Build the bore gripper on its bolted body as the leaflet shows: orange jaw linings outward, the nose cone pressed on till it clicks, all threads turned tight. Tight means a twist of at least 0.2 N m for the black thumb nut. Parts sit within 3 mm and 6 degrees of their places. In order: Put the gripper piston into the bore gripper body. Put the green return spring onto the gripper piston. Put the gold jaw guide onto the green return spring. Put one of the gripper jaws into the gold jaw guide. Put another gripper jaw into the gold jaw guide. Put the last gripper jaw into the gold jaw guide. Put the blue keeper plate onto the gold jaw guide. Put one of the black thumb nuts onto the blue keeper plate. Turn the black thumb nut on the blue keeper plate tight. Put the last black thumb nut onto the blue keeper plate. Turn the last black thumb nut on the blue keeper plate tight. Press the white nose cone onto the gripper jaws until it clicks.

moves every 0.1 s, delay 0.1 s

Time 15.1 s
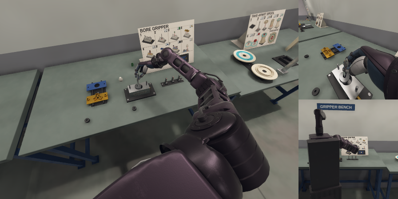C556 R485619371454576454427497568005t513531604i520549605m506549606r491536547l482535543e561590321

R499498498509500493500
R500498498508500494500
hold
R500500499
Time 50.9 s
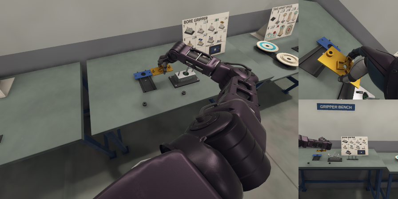C556 R523620390496600499467500594056t513504605i520572605m505572605r492535547l482535543e576575319

R547483511
R548486512
R548489512
R549493511
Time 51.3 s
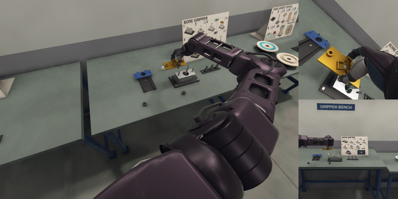C556 R543613396496600499467500594056t513504605i520572605m505572605r491535547l482535543e584563316

R547499511
R544505510
R530512506
R514516502
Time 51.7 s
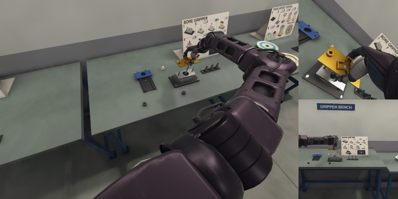C556 R563614400496600499467500594056t513504605i520572605m505572605r491535547l482535543e585559314

R503512500
R500504499
hold
hold
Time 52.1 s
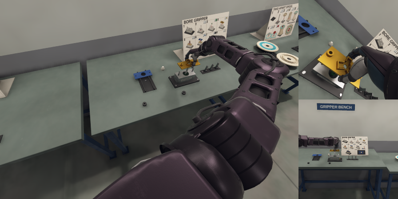C556 R565619401496600499467500594056t513504605i520572605m505572605r491535547l482535543e585563315

hold
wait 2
R499499499500500501500
R499500499500500502500
R499503499500500502500
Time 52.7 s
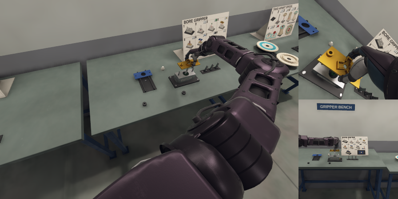C556 R565619401495600499467500594056t513504605i520572605m505572605r491535547l482535543e585563315

R499505498
R499506498
R499506498
R499506499
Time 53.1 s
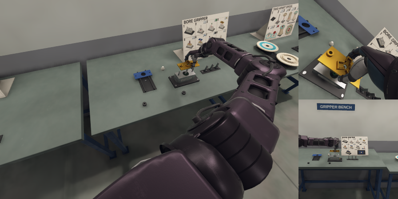C556 R565621401494600499467499594056t513504605i520572605m505572605r491535547l482535543e584564315

R499505499
R499503499
Rt499512500r500501500
hold
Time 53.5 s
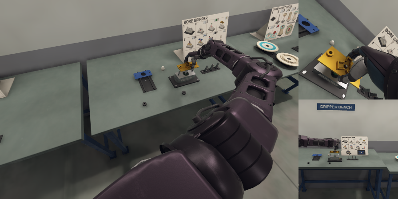C556 R565623401494600499467499594056t513504605i520572605m505572605r491535547l482535543e584566315

hold
hold
hold
hold
R499502498500500501500t502512500i500495500
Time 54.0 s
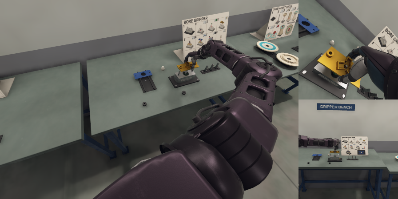C556 R565623401494600499467499594056t511504605i520572605m505572605r491536547l482535543e584566315

R499506498
R499509498
R499510499500501500500
R499508499
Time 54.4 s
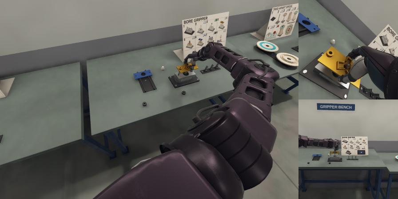C556 R565627401493600499467499594056t512504605i520572605m505572605r491536547l482535543e583568315

R499506499
R499504498
R499503498
R499502499
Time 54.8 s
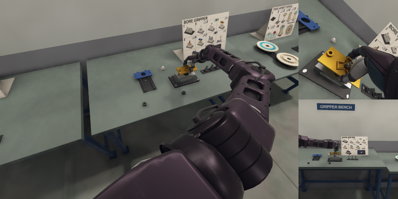C556 R565630401493600499468499595056t513504605i520572605m505572605r491536547l482535543e582570315

hold
hold
R499498498
hold
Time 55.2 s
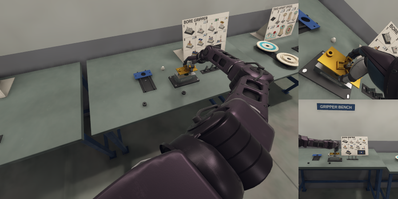C556 R565630401493600499468499595056t513504605i520572605m505572605r491536547l482535543e582571315

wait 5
R499498498
hold
hold
hold
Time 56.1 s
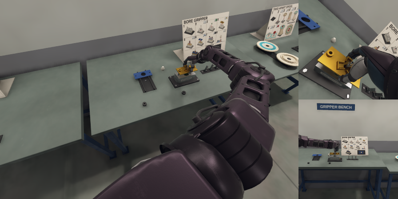C556 R565630400493600499468499595056t512504605i520572605m505573606r491536547l482535543e582571315

R500502498
R500506498499499500500
R499510498
R499512499
R499511499
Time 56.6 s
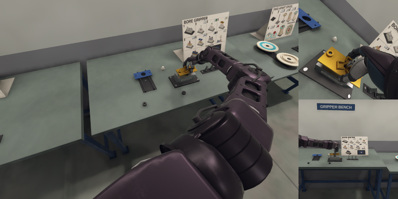C556 R565633400493600498467500594056t513505605i520573605m505573606r491536547l482535543e581573315

R499510498
R499507498
R499505498
R499502499
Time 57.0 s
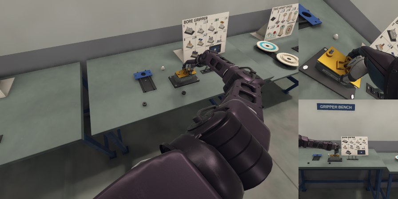C556 R565637400493600498467500594056t513505605i520573605m505573606r491536547l482535543e579576316

hold
hold
R499499498t500508500i500495500m500495499
Rt500503500i500498500m500498500
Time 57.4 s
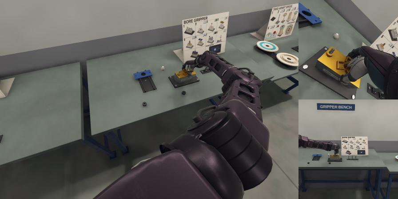C556 R565638400493600498467500594056t513504605i520573605m505573605r491536547l482535543e579577316

Rt500499500i500501500m500501500
Rt500497500i500503500m500503500
Rt500495500i500505500m500505500
hold
Rt500498500i500504500m500504500r500498502l500499503
Ri500502500r500498503
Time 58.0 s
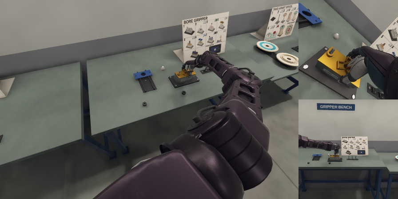C556 R565638400493600498467500594066t513499605i520578605m505578606r491536547l482535543e579577316

Rr500499505l501498503
Rr500499504l501499504
Rr500500502
Rr500500502l500500503
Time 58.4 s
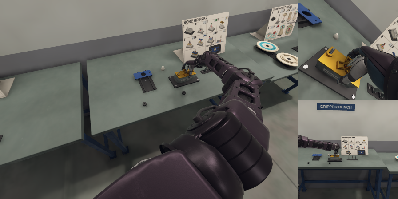C556 R565638400493600498467500594068t512499605i520580605m505580606r491534552l482533547e579577316

Rr500500502
R499496499
R499484499r500500502
R500471499r500500501
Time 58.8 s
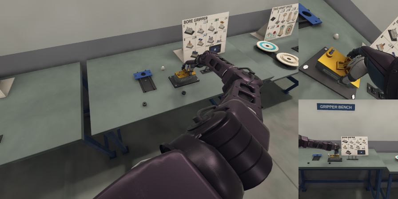C556 R565637400493600498467500594068t512499605i520580605m505580606r491534554l482533550e579577316

R500463498
R499460498
R499463499
R499468499
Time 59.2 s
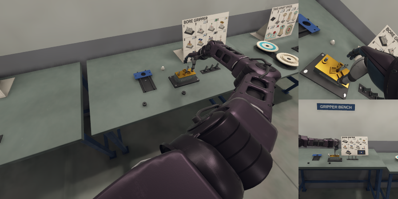C556 R565622401493600498467500594068t512499605i520580605m505580606r491534555l482533550e583567315

R499480499
R499492499
hold
hold
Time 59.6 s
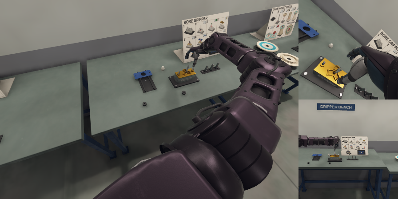C556 R565615401493600498467500594068t512499605i520580605m505580606r491534555l482533550e585562315

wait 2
Rt500499500m500499500
Rt500497500i498503500m499489498
Rt500494499i495506499m499469486
Rt500493499i494508499m500460467
Rt500494499i495506499m501472462
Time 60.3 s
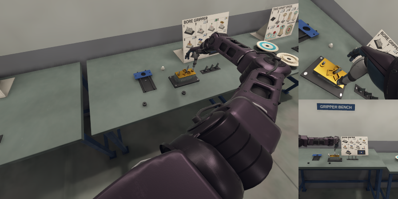C556 R565616401493600498467500594066t512496605i518583605m505565602r491534555l482533550e585562315

Rt500496499m501488476
hold
Rm500499495
Rm500500496
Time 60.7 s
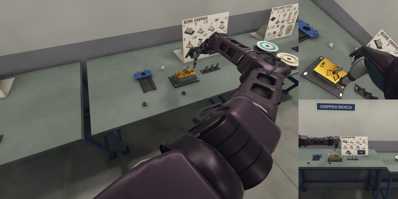C556 R565616401493600498467500594060t512490603i513588604m505537566r491534555l482533550e585562315

hold
hold
B500499500
B500496500
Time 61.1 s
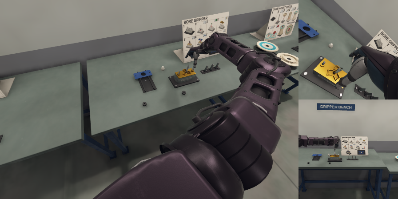C556 R565616401493600498467500594060t512489603i513587604m505537562r491534555l482533550e585562315

B500492500
B499487500
B499483500
B499478500
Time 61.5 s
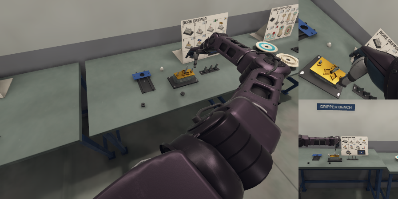C556 R565615401493600498467500594060t512489603i513587604m505537562r491534555l482533550e585562314

B498474499
B498470499
B498466500
B498462500
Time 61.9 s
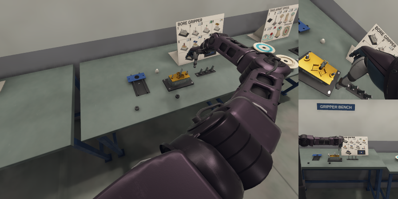C556 R565615401493600498467500594060t512489603i513587604m505537562r491534555l482533550e584562314

B498458500
B498455500
B497452499
B497450499
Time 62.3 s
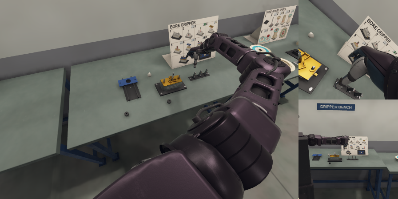C556 R565616401493600498467500594060t512489603i513587604m505537562r491534555l482533550e583562313

B497448500
B497446500
B497443499
B497441499
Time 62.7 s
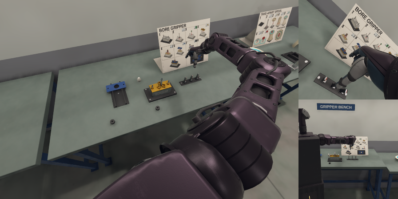C556 R565615401493600498467500594060t512489603i513587604m505537562r491534555l482533550e583562313

B497441499
B497440500
B497439500
B496440499
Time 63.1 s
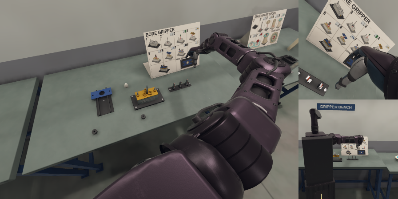C556 R565615401493600498467500594060t512489603i513587604m505537562r491534555l482533550e582562313

B496440499
B497440499
B497442500
B497443500
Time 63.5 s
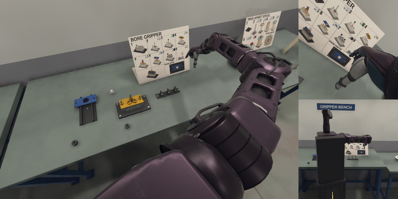C556 R565616401493600498467500594060t512489603i513587604m505537562r491534555l482533550e582562313

B497445499
B497446499
B497448500
B497451500
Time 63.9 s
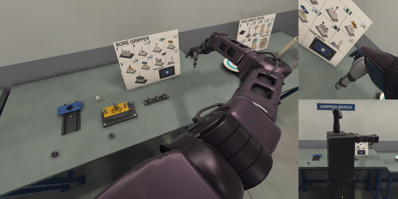C556 R565616401493600498467500594060t512489603i513587604m505537562r491534555l482533550e583562313

B497455499
B498458499
B498461500
B498465500
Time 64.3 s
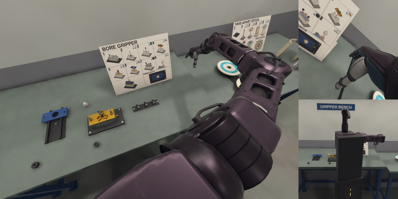C556 R565615401493600498467500594060t512489603i513587604m505537562r491534555l482533550e583562313

B498469500
B499473500
B499476500
B499481499
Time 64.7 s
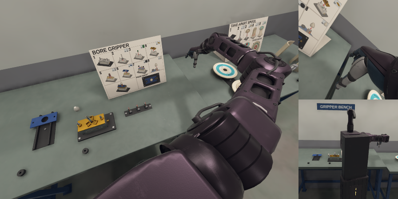C556 R565616400493600498467500594060t512489603i513587604m505537562r491534555l482533550e584562314

B499486499
B499490500
hold
hold
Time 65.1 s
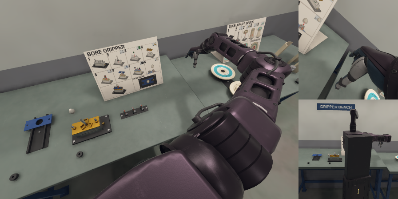C556 R564616400493600498467500594060t512489603i513587604m505537562r491534555l482533550e584562314

hold
hold
hold
hold
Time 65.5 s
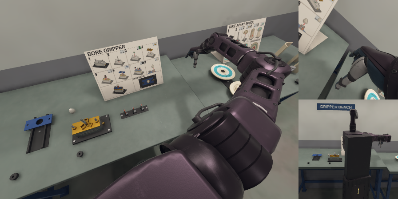C556 R565615401493600498467500594060t512489603i513587604m505537562r491534555l482533550e585562315

hold
hold
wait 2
R487501489t500507501i499494501
R474503478t501512498i500488494
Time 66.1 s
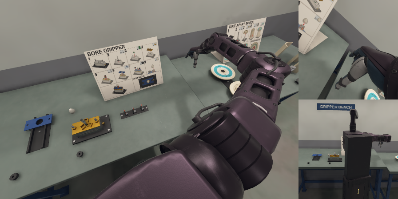C556 R565616401493600498467500594060t512489603i513587604m505537562r491534555l482533550e585562315

R464505469500500499500t500515491i500488491
R460506466500500499500t500513487i500491487
R458507465t500510489i500492490
R458507465500499500500t501511494i501490495e499487499
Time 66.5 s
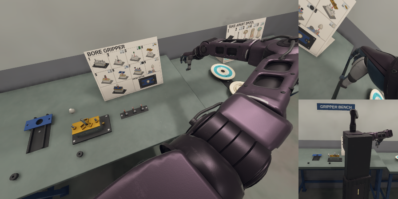C556 R552618390495600498467500594036t513506596i513572597m505537562r491534555l482533550e587546313

R458507465t501511498i501490498
R458506465500500499500t501505500i501495500
R459506465t500501500i501496500
R459506466500500499500
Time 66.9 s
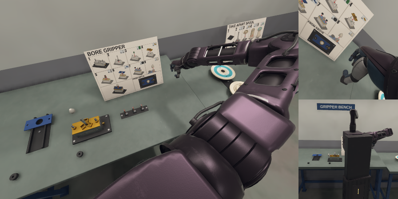C556 R535621375496600498466500594018t514518591i514561592m505537562r491534555l482533550e587545313

R458507466t500500499i500498500
R459509466501500499500t500503500
R460509467t500503499i500495498m500500499
R460509467500499499500t500502500i500500499m500499500
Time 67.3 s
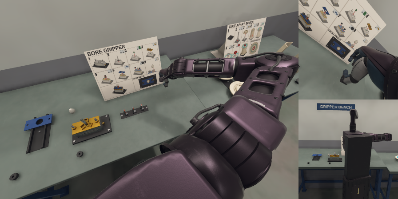C556 R518624361497600499467500594017t514518590i514559592m505537562r491534555l482533550e587561313

R459510467500499499500i500501500m500500501
R460511467m500500501e471544504
R467511473500500499500e474526508
R475510479e479504515
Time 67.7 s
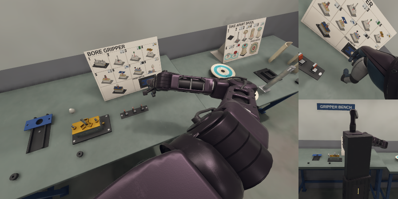C556 R501628348498600500466500594015t514520590i514558591m505536563r491534555l482533550e577584314

R478510482e481486523
R482511485500500499500e480479525
R486516487e482489517
R489517489e486500508
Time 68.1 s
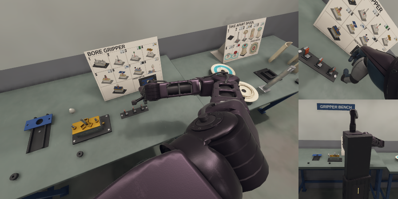C556 R492632340499600500466500594015t514520590i514558591m505536563r491534555l482533550e568582322

R494511493e493502503
Re499501500
hold
R499500499
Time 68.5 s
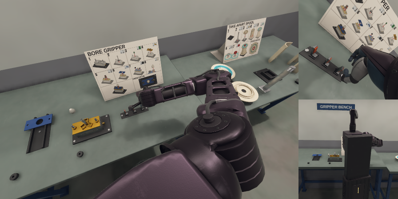C556 R489637338500600500466500594015t514520590i514558591m505536563r491534555l482533550e564582324

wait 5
R500500500
hold
hold
R499508500
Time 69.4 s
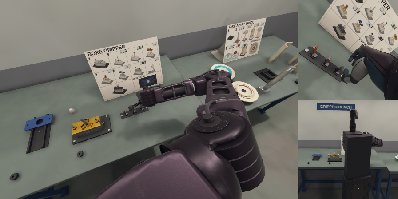C556 R489637338500600500466500594015t514520590i514558591m505536563r491534555l482533550e564583324

R499517500
R499519500
R499516499
R499509499
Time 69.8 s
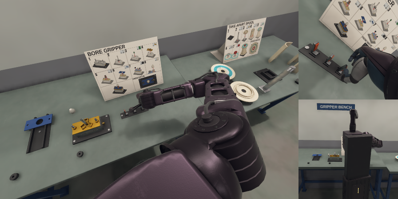C556 R489643338500600500466500594015t514520590i514558591m505536563r491534555l482533550e563585323

hold
hold
Rt501505500i501495500
hold
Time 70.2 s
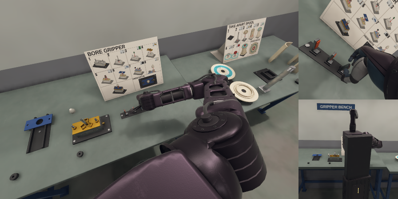C556 R489645338500600500466500594015t514520590i514558591m505536563r491534555l482533550e563586323

Ri500495500
Rt500502500i500495500
Ri500495500
Rt500502500i501495500
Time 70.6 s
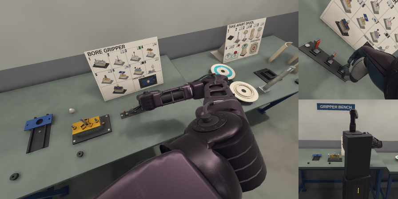C556 R489645338500600500466500594006t515525590i515552592m505536563r491534555l482533550e563586323

Rt500503500i501495500
Rt500503500i501495500
Rt500500499i500499499m500500499
Rt500503498i500497498m500500498r500500498l500500498
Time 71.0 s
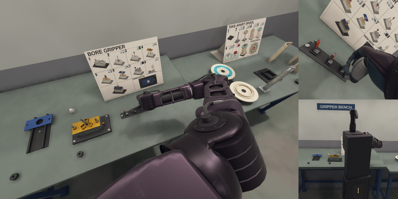C556 R489645338500600500466500594003t515526591i516548592m505536563r491534555l482533550e563586323

Rm500500497l501500498
Rt501505498i501496498m500500497r500500497
Rm500500497l501500498
Ri501495498m500500497r500500498
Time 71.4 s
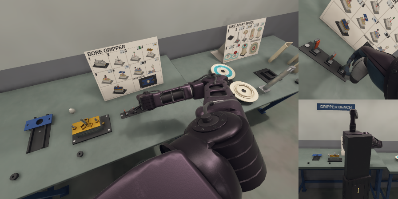C556 R489645338500600500466500594003t515527590i516547592m505536559r492534553l482533548e563586323

Rr500500498l500500498
R499498500m500500497r500500498l500500498
R498489500
R496477501501498500500
